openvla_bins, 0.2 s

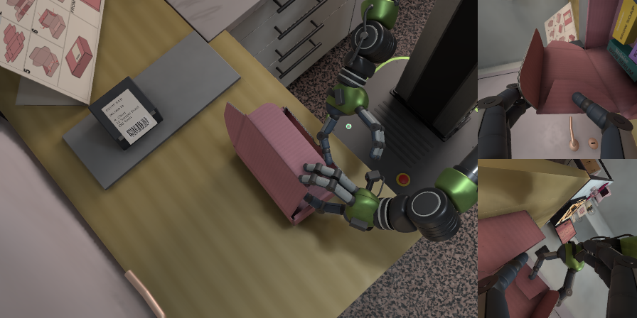R 234 -9 1049, 8 99 -12, 83 -13 -55, 85, tips 0 -54 145, 12 48 147, -12 47 147. L 128 51 975, -92 -37 16, -6 52 85, 55, tips 0 31 145, 12 -44 147, -12 -38 147. Base. Camera 1996, -9 -31 -95

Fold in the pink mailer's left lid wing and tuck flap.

128 128 128 128 128 128 184 128 129 128 128 128 128 128 128 128 128 128 129 129 128 128 89 128 129 128 128 128 128 128 127 128 128 128 128
